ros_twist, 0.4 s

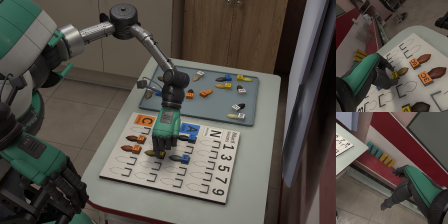R 420 -350 329, 0 0 -100, 100 0 0, 96, tips 15 -12 123, 21 106 124, 4 106 125, -13 107 122, -28 104 102. L 498 112 34, 0 -4 -100, 0 100 -4, 13, tips 15 -27 125, 15 -64 126, 6 -45 63, -10 -42 56, -22 -41 51. Base. Camera 752 -830 950, -19 76 -62, 97 26 2

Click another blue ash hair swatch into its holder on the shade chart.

right_twist: {linear: {x: 0.000, y: 0.000, z: 0.000}, angular: {x: 0.00, y: 0.00, z: 0.00}}
right_gripper: {position: 0.096}
right_thumb: {thumb_x: 0.000, thumb_y: 0.000, thumb_z: 0.000}
right_index: {index_x: 0.000, index_y: 0.000, index_z: 0.000}
right_middle: {middle_x: 0.000, middle_y: 0.000, middle_z: 0.000}
right_ring: {ring_x: 0.000, ring_y: 0.000, ring_z: 0.000}
right_little: {little_x: 0.000, little_y: 0.000, little_z: 0.000}
left_twist: {linear: {x: -0.006, y: 0.063, z: 0.053}, angular: {x: 0.01, y: 0.03, z: 0.24}}
left_gripper: {position: 0.018}
left_thumb: {thumb_x: 0.000, thumb_y: 0.006, thumb_z: 0.000}
left_index: {index_x: 0.000, index_y: -0.012, index_z: 0.000}
left_middle: {middle_x: 0.000, middle_y: 0.003, middle_z: 0.019}
left_ring: {ring_x: 0.000, ring_y: 0.002, ring_z: 0.016}
left_little: {little_x: -0.002, little_y: 0.000, little_z: 0.008}
cmd_vel: {linear: {x: 0.000, y: 0.000}, angular: {z: 0.000}}
